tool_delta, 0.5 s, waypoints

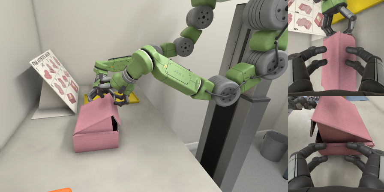R -180 350 676, 20 57 -80, -97 -1 -24, 44, tips 18 -29 131, 18 31 131, -18 29 131, -18 -29 130. L -133 270 604, -58 73 37, 82 54 21, 42, tips 19 29 131, 18 -29 131, -18 -29 131, -18 32 131. Base. Camera 410, 3 39 92, 100 -7 0

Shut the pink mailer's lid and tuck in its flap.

R494500506501499500503t500501501i500502503m500500500r500500500 L485507526501500500499t500500500i500500500m500499500r500497501 B500500500
